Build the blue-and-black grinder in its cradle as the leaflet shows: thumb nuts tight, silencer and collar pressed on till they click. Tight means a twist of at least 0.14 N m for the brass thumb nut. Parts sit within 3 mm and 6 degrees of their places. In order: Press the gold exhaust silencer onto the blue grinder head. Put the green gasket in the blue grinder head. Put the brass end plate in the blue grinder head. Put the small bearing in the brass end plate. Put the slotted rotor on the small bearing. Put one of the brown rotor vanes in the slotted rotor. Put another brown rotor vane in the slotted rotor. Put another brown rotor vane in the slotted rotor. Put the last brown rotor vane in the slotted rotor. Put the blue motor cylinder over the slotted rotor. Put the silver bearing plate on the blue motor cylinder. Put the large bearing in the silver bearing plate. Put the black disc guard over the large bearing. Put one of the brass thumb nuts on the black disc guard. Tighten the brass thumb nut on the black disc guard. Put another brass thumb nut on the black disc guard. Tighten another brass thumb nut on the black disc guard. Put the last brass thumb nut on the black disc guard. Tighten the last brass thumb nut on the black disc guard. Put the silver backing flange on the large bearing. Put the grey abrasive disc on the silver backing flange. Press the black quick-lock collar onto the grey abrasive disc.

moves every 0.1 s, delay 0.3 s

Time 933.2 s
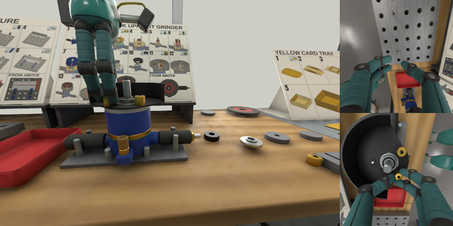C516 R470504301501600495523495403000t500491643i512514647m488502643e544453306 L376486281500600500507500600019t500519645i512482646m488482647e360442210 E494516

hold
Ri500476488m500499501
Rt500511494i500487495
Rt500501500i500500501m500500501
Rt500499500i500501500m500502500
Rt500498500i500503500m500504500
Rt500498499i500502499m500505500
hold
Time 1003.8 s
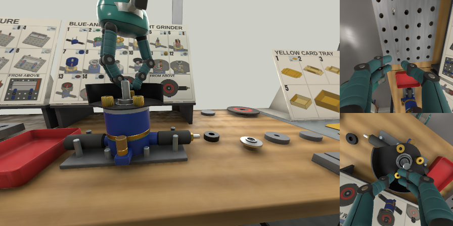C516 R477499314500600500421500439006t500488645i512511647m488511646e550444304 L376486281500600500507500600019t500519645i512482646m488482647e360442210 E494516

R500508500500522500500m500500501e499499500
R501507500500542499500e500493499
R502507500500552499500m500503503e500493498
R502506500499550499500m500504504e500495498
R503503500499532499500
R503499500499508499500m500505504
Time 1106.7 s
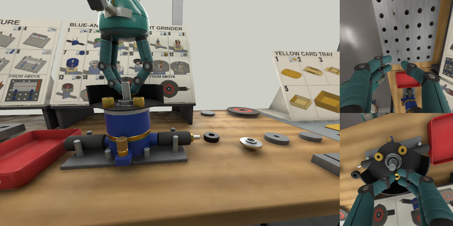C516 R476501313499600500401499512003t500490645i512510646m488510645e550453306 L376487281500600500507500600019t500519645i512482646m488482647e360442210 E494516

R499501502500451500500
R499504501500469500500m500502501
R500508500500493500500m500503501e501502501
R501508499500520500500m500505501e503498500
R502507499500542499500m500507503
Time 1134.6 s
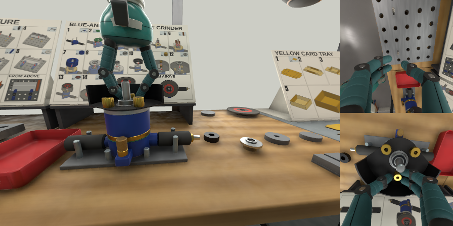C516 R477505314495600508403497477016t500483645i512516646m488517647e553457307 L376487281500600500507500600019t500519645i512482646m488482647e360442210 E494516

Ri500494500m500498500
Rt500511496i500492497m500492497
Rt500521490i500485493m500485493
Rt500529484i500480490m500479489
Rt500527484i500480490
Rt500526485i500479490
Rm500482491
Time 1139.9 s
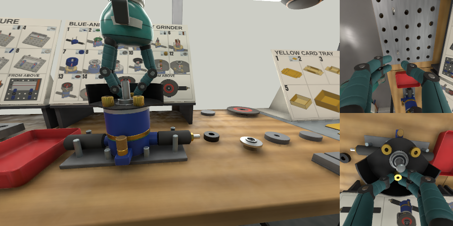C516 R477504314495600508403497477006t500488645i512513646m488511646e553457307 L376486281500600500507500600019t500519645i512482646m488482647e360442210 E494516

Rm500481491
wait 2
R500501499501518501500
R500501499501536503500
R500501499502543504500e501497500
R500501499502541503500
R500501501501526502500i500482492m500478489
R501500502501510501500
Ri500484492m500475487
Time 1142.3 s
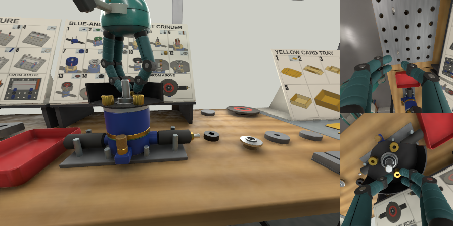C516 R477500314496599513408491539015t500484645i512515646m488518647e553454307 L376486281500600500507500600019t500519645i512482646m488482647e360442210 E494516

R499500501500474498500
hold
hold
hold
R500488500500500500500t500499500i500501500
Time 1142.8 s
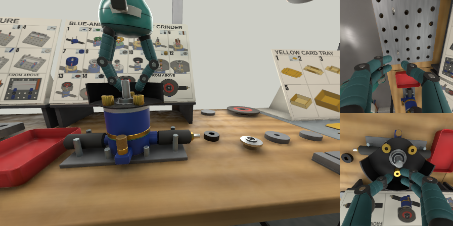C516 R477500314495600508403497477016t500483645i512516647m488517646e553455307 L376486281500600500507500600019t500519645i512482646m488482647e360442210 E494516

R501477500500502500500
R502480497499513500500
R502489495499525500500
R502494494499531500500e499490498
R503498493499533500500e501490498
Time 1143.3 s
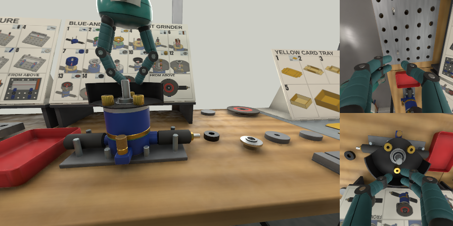C516 R477495314495600508403497477017t500482646i512517647m488517646e552453306 L376486281500600500507500600019t500519645i512482646m488482647e360442210 E494516

R504500493499533500500e501495499
R504501493498533501500e501499500
R503500493499533501500e501496499
R503500493499533501500
R503500493499532501500
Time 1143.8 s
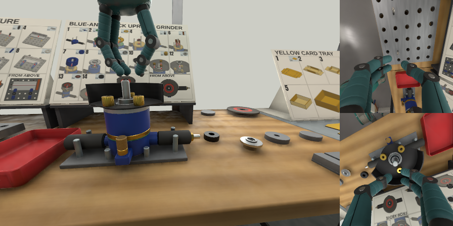C516 R479492311499600508405497532018t500482646i512517647m488517646e552448306 L376486281500600500507500600019t500519645i512482646m488482647e360442210 E494516

R504502493499533501500
R503500493500533501500
R503500493500533501500
R504500493500533501500
R504499493500533501500e503491498
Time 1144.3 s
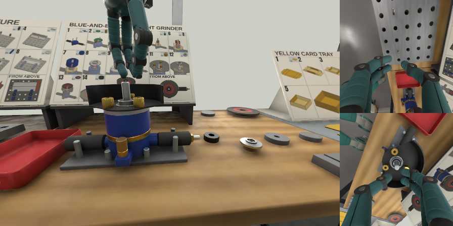C516 R480493307501600506437496578018t500482646i512517647m488517646e553448305 L376487281500600500507500600019t500519645i512482646m488482647e360442210 E494516

R503499494500533501500
R503500493500533501500
R503502493501533501500
R504505494501531501500
R503511496500520501500
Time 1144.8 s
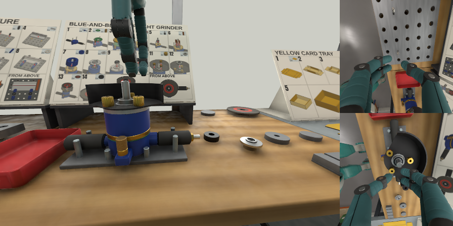C516 R482492303502600505501495600018t500482646i512517647m488517646e554444305 L376486281500600500507500600019t500519645i512482646m488482647e360442210 E494516

R501516498500509501500
R500513499500503500500
hold
R500502500
R500501500
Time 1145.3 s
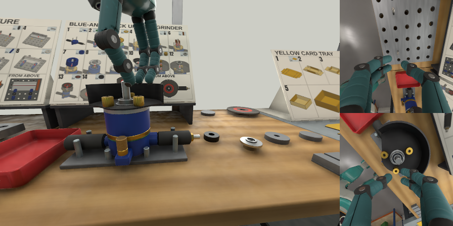C516 R483496301502600505543495590018t500482646i512517647m488517646e556445305 L376486281500600500507500600019t500519645i512482646m488482647e360442210 E494516

hold
hold
R500504499
R500507499
R500506499
hold
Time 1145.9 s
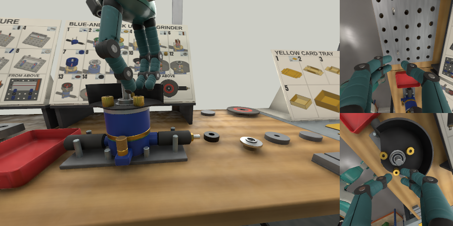C516 R483498300502600505544495590018t500482646i512517647m488517646e556445305 L376486281500600500507500600019t500519645i512482646m488482647e360442210 E494516

hold
hold
R500504501
R499508501
R499509500
R499508500
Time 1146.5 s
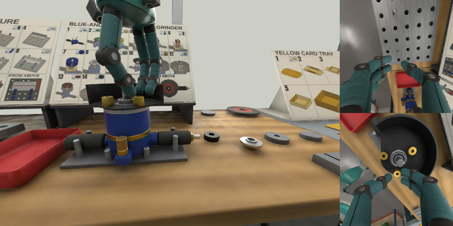C516 R483500300502600505544495590018t500482646i512517647m488517646e556446305 L376486281500600500507500600019t500519645i512482646m488482647e360442210 E494516

R500506500
hold
hold
Rt500505500i500494500m500495500
hold
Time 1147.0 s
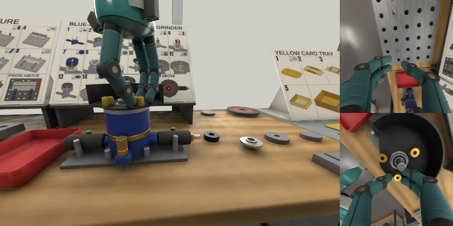C516 R483504300502600505544495590018t500482646i512517647m488517646e555449306 L376486281500600500507500600019t500519645i512482646m488482647e360442210 E494516

Rt500505500
Ri500493499m500495500
Rt500500499m500495500
Rt500505498i500495498m500497499
Rt500516493i500488495m500490495
Rt500526487i500482491m500483491
Rt500527485i500479490m500481490
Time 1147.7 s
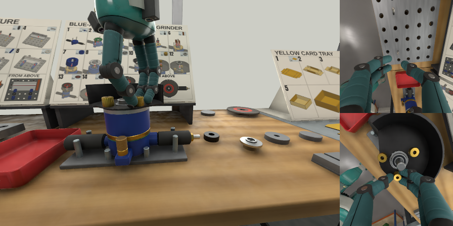C516 R483504300502600505544494590010t500485646i512513647m488511647e556449306 L376486281500600500507500600019t500519645i512482646m488482647e360442210 E494516

Rm500482491
Ri500479490
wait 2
R500501501500524500500e498495499
R499501501500545500500
R500500501500539499500
R500500500500524500500
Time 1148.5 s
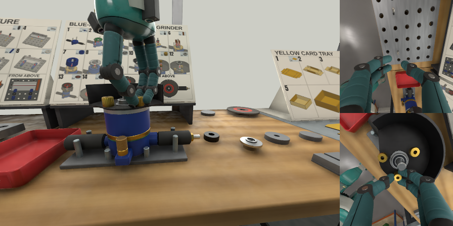C516 R483504300502600505548495587005t500489645i512512646m488509645e556449306 L376486281500600500507500600019t500519645i512482646m488482647e360442210 E494516

R501500500500517500500
R501500500499516500500
R501500500499516499500
R501500499500516499500e498492498
R501501498500515499500e498467490 Le500499499
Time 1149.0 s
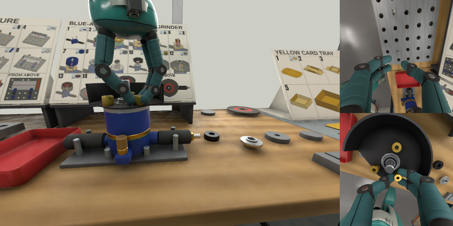C516 R483504300504600503586495551005t500489644i512511646m488510646e554446305 L376486281500600500507500600019t500519645i512482646m488482647e360442210 E494516

R502501499500510500500e498462488
hold
Ri500482491m500480490
hold
Rt500521489i500484493m500483492
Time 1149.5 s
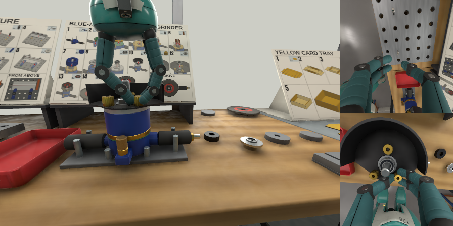C516 R482504301505600502596495526004t500489644i512510646m488511646e553436302 L376486281500600500507500600019t500519645i512482646m488482647e361442210 E494516

Rt500509496i500493497m500493497
R502501499t500499500i500501500m500501500
R501501500499501500500t500498500i500502500m500502500
Rt500498500i500503500m500503500
R501497499500500499500t500498500i500503500m500503500
R501492499t500498500
R500490499
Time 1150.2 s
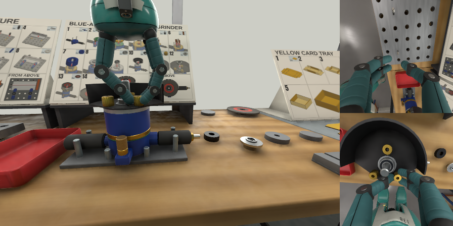C516 R482504301505600502597495526008t500487645i512511646m488512646e553435302 L376486281500600500507500600019t500519645i512482646m488482647e360442210 E494516

R500491500500498500500
R500495500500481501500i500502500m500501500
R501498499500459501500t500499500e505505502
R502500499500446500500m500502500
R501500499500445500500t500498500
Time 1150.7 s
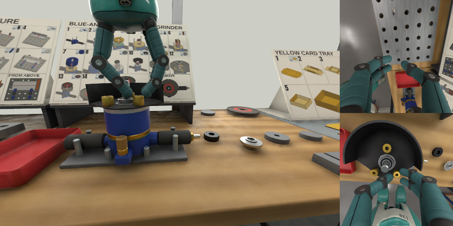C516 R483501300505600501597494525014t500484645i512515646m488515646e553434301 L376486281500600500507500600019t500519645i512482646m488482647e360442210 E494516

R501500500500463500500i500501500
R501500500500485500500t500499500
R500500500
hold
hold
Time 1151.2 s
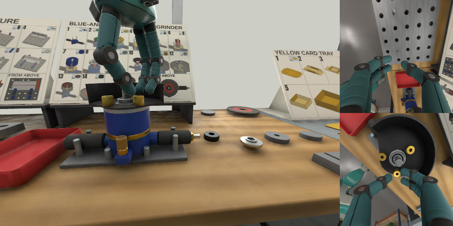C516 R483500300503600505550494586017t500483645i512516646m488517646e556438303 L376486281500600500507500600019t500519645i512482646m488482647e360442210 E494516

R500493500t500500501e501494498
R500485500e501489496
R500482500
R500484500
R500489500
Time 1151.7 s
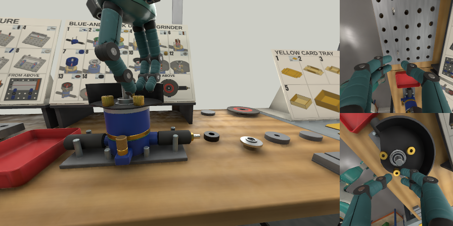C516 R483498300502600505544494589018t500482645i512517646m488517646e556437302 L376486281500600500507500600019t500519645i512482646m488482647e360442210 E494516

R500497500
hold
hold
R503488500500499500500t500496500i500504500m500504500
R509477502500496500500t500487500i500513500m500513500
R523485504499491500500t500484499i500516500m500516500
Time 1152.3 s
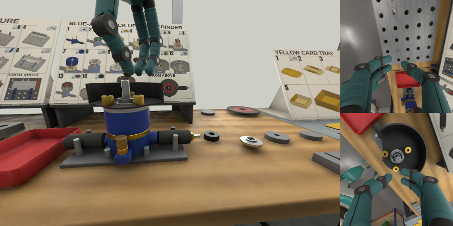C516 R483492300502600505544494589018t500482646i512517646m488517646e556433301 L376486281500600500507500600019t500519645i512482646m488482647e360442210 E494516

R538502506499486500500t500487499
R544515507499484500500t500493500
R544521507499483500500e545514495
R542523506499483500500
R542523506499484500500
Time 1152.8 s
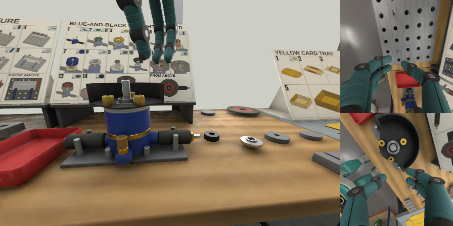C516 R493487302502600505532495594046t500468645i512531647m488531646e567433300 L376486281500600500507500600019t500519645i512482646m488482647e361442210 E494516

R542524507499484500500
R542524507499484500500
R542524506499484500500
R541524506499484500500
R538525506499485500500e532509478
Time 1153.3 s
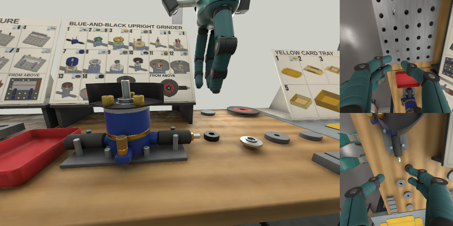C516 R517500305500600504502496600051t500465646i512533646m488533646e591442295 L376486281500600500507500600019t500519645i512482646m488482647e360442210 E494516

R533526505500487500500
R522525503500492500500
R510522501500496500500
R503514501
R501506501
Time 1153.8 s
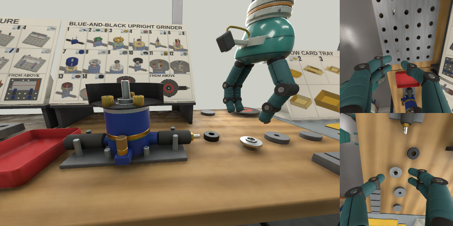C516 R537512308499600502476498597051t500465646i512533646m488533646e609449284 L376486281500600500507500600019t500519645i512482646m488482647e360442210 E494516

R500502500
hold
hold
R500500500
hold
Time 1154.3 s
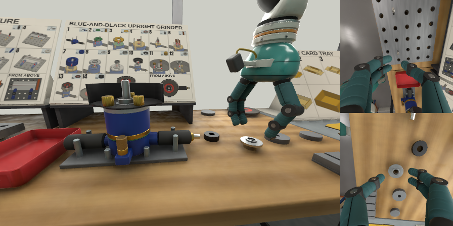C516 R541520308499600502470498595051t500465646i512533646m488533646e611452282 L376486281500600500507500600019t500519645i512482646m488482647e360442210 E494516

hold
R501511499
R501520499
R500520499
R500515500
R500508500
R500502500500500500500
R500500500
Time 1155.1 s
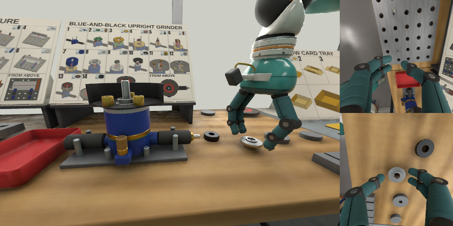C516 R541527308499600502470498595051t500465646i512533646m488533646e611455283 L376486281500600500507500600019t500519645i512482646m488482647e360442210 E494516

hold
Rt500504500i500496500m500496500
Rt500512500i500488500m500489500
Rt500512500m500489500
Rt500505499i500497500m500496500
Rt500504498i500498499m500498499
Rt500511496i500494498m500493498
